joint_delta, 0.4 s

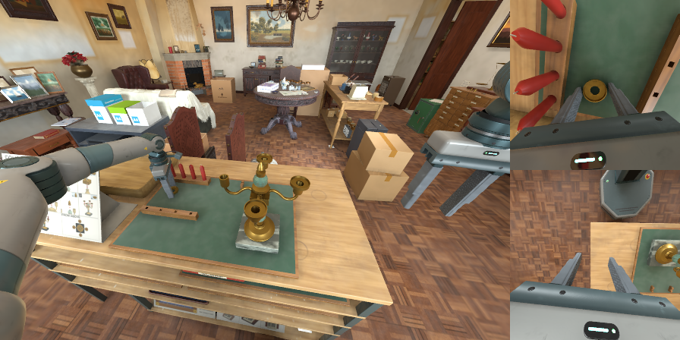R joints 133 70 -107 126 115 -101 70, 418 -376 1148, 0 0 -100, 24 97 0, 66. L joints 87 44 -101 64 -86 77 -54, 725 431 867, 1 0 -100, -96 -27 -1, 65. Torso joints 705. Base. Camera 142 3 1444, 80 3 -60, 4 -100 0

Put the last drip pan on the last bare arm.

L501499500498501503500482 B500500500
